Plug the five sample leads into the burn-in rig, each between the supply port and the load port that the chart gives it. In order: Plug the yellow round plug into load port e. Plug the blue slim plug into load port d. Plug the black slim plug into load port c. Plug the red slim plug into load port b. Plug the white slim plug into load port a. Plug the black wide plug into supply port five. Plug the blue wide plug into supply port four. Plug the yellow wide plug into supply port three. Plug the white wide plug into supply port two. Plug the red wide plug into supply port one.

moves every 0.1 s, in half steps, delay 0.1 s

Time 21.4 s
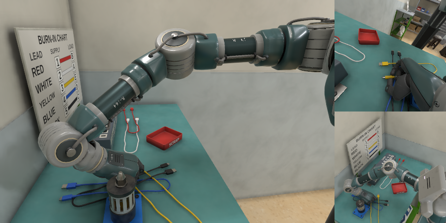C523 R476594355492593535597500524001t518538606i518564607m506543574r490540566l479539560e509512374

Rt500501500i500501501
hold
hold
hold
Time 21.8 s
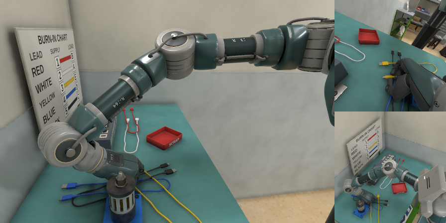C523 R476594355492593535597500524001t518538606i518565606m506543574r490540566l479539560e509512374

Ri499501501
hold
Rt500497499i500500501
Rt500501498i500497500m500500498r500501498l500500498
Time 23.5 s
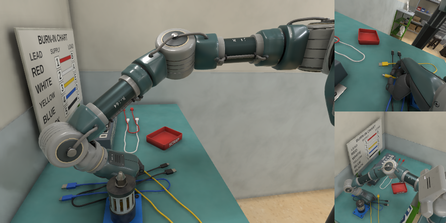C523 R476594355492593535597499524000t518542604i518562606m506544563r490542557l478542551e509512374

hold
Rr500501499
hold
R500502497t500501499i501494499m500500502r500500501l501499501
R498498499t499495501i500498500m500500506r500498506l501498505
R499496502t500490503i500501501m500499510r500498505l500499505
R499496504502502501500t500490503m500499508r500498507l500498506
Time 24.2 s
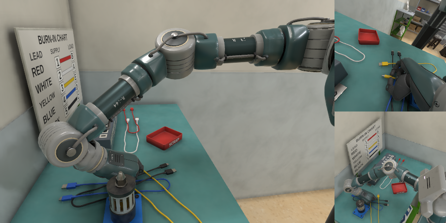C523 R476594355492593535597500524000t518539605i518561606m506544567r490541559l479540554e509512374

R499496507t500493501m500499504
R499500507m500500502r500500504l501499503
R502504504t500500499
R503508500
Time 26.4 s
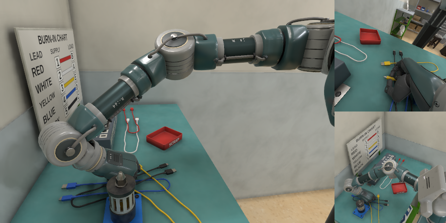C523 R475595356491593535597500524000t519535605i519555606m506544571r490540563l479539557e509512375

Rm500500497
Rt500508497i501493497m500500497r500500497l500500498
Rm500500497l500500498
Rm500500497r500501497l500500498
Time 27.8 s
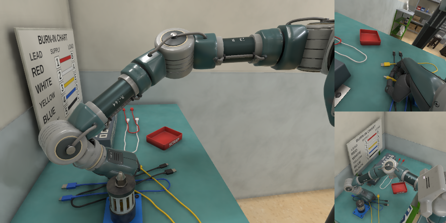C523 R475593356492593535597500524000t518536606i519554607m507545563r490543556l478542551e509512375

R503458497t500506497i501494497
R501470498
R503490500500500500500
hold
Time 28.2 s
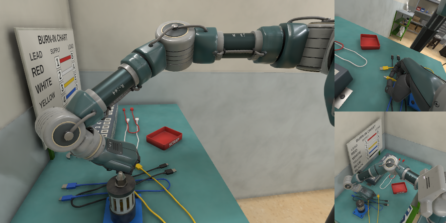C523 R475587356491593535597500524000t518536606i519554607m507545563r490543555l478542551e509507377

hold
R503498500
R503492500e500496497
R503480500e500484497
R503468497e499472494
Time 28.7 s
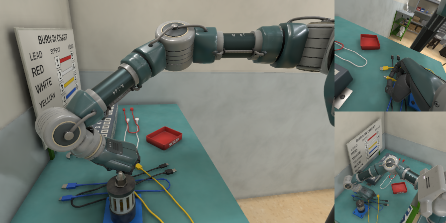C523 R475587356491593535597500524000t518536606i519554607m507545563r490543555l478542551e509507378

R503458497e499462494
R503450497e501456498
R503446500e500454500
R503448500e500454497
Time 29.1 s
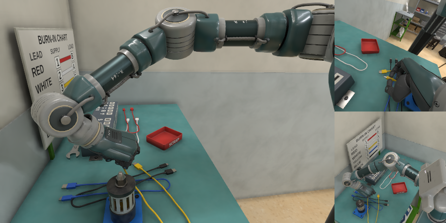C523 R475578356491593535597500524000t518536606i519554607m507545563r490543555l478542551e509499378

R503454500e499456494
R503454497e499458494
R503456497e501464498
R503452500e500460500
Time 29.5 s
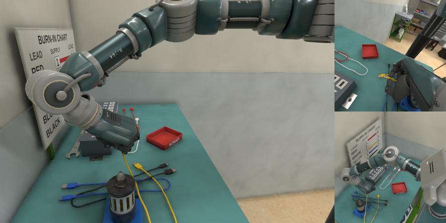C523 R475568356491593535597500524000t518536606i519554607m507545563r490543555l478542551e509488378

R503458500e501462498
R503456500e499458494
R503454497e501458496
R503450497e499454494
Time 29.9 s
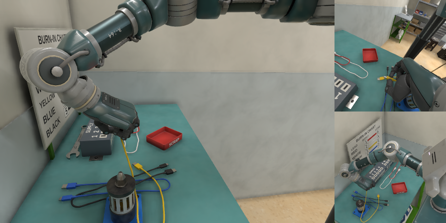C523 R475558356491593535597500524000t518536606i519554607m507545563r490543555l478542551e509477378

R504452498e499456494
R504452498e501456498
R503456500e499460494
R503466500e499466492
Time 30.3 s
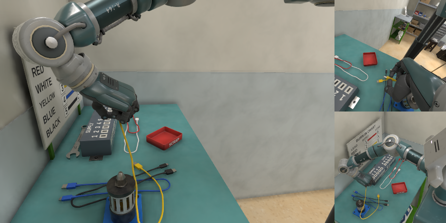C523 R475549356491593535597500524000t518536606i519554607m507545563r490543555l478542551e509469378

R503480497
hold
hold
R503496500
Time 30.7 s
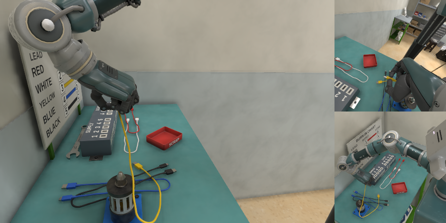C523 R475544356491593535597500524000t518536606i519554607m507545563r490543555l478542551e509465377

hold
hold
hold
B499496500
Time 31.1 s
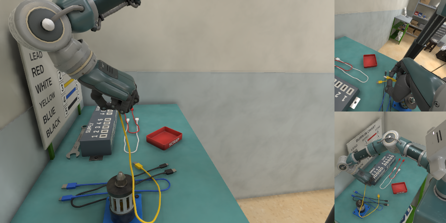C523 R475544356491593535597500524000t518536606i519554607m507545563r490543555l478542551e509464377

B497487501
B494474502
B491464503
B489459503
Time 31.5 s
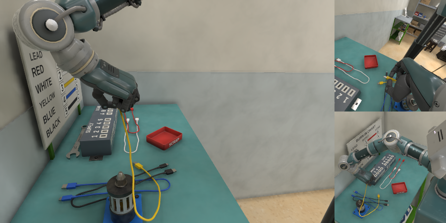C523 R475544360491593536597500524000t518536606i519554607m507545563r490543555l478542551e509464382

B490460502
B492466502
B494477502
hold
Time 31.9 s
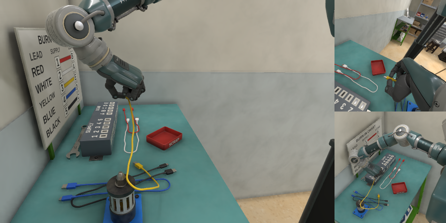C523 R477544378491593535597500524000t518536606i519554607m507545563r490543555l478542551e510464399

hold
hold
hold
hold
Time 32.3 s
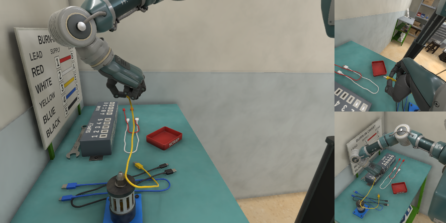C523 R477544378491593535597500525000t518536606i519554607m507545563r490543555l478542551e510464400

hold
hold
hold
hold
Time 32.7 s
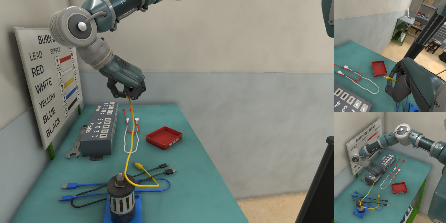C523 R477544379491593535597500525000t518536606i519554607m507545563r490543555l478542551e510464400

R503498503491508498500
R504498511483516496500
R505498522475522495500t500508497
R507498526473524495500t500507497i501494497
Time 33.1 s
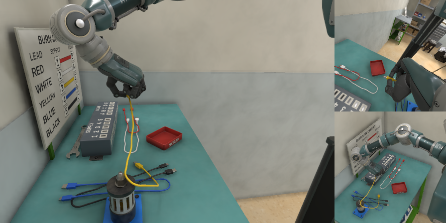C523 R477544380495596528598500518000t518536606i519554607m507545563r490543555l478542551e511465407

R508496530471526497500
R510496535473528498500
R509496539474530499500
R508496540474530499500
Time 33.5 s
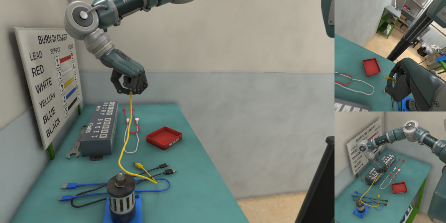C523 R478544385501599511600499501000t518536606i519554608m507545563r490543555l478542551e513465418

R509498542476530501500
R508498543476530504500
R508498543476532504500
R507498545478532505500
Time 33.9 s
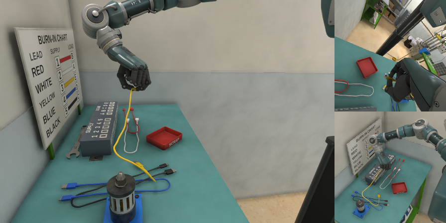C523 R480544395500600491597498476000t518536606i519554608m507545563r490543555l478542551e522466438

R507498545479532506500
R504498545482534506500
R502498544484534507500
R501498543482534509500
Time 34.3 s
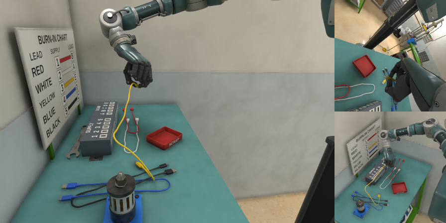C523 R480544404492597477589497454000t518536606i519554608m507545563r490543555l478542551e531468450

R499496541484534510500
R498498543487536510500
R495498543487536510500
R494498542488536511500
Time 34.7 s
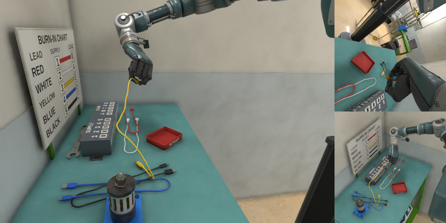C523 R479544412480594471576496436000t518536606i519555608m507545563r490543555l478542551e539468458

R492498540488536511500
R492498538491536511500
R489498538491536511500
R486496538493536512500
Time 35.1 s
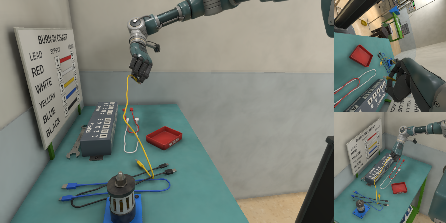C523 R476544422464589471555495416000t518536606i519555608m507545563r490543555l478542551e551469467

R485498537493538512500
R483498536494538510500
R483498536497538510500
R483498533497538510500
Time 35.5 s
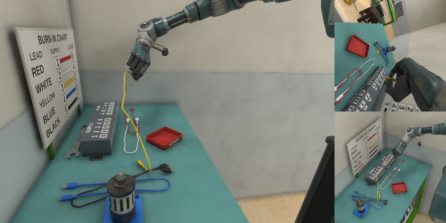C523 R472543429452585477534494406000t518536606i519555608m507545563r490543555l478542551e557468470

R482498531497538510500t501508496i501493496
R479498532498538512500
R477498530499538510500t501507497i501494497
R477498530499538510500t501508496i501493496
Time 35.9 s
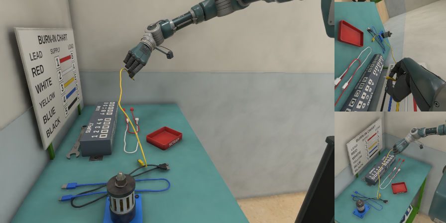C523 R467543437441580491507494400000t518536606i519554608m507545563r490543555l478542551e563468473

R477498528501538508500t501507497i501494497
R477498528499538507500t501507496
R475498526501538508500i501493496
R475500526502538507500i501494497
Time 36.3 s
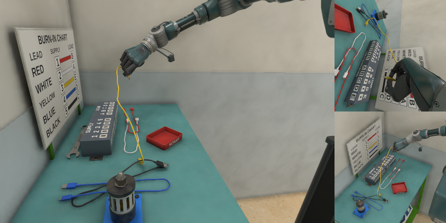C523 R460543445436576510476493403000t518536606i519555608m507545563r490543555l478542551e566467474

R475502524502540507500i502493496
R474502522502540507500t501509495i502492495
R475506521502538504500t501511494i502490494
R475506521502538504500t501512493i501489493
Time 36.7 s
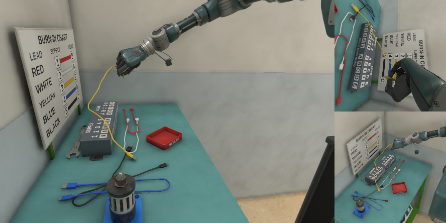C523 R455544450438574526453492412000t519536606i520554608m507545563r490543555l478542551e564468473

R475508521503540505500t501513493i501488493e463490485
R478512520503540505500t501515492i502487492e460498482
R482520519503540503500i502487492e460504479
R479518516503538503500
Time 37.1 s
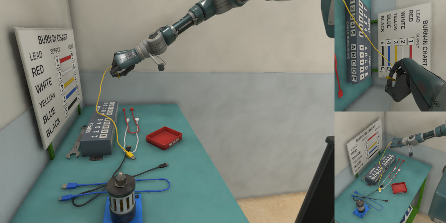C523 R450547456446571544431491429000t519536606i520554608m507545563r490543555l478542551e557465470

R480524515503538503500
R480526515503540503500
R484532513502540501500e453528466
R485536511502540501500
